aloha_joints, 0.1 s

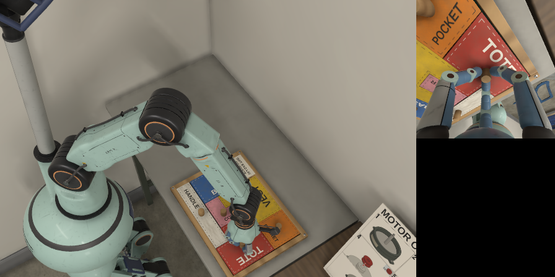R joints 41 36 110 8 28 111, 325 -313 33, -2 -1 -100, -93 -37 3, 18, tips 0 -17 146, 15 9 146, -14 9 147. Torso joints 276. Base. Camera 15 -823 1425, 23 53 -81, 89 -46 -4
[0.713, 0.635, 1.925, 0.134, 0.492, 1.935, 0.13, 0.000, -0.017, 0.146, 0.015, 0.009, 0.146, -0.014, 0.009, 0.147, 0.276, 0.000, 0.000, 0.000]

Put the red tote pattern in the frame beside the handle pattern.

[0.716, 0.614, 1.930, 0.132, 0.508, 1.935, 0.29, 0.000, -0.031, 0.146, 0.027, 0.015, 0.146, -0.027, 0.016, 0.146, 0.276, 0.000, 0.000, 0.000]
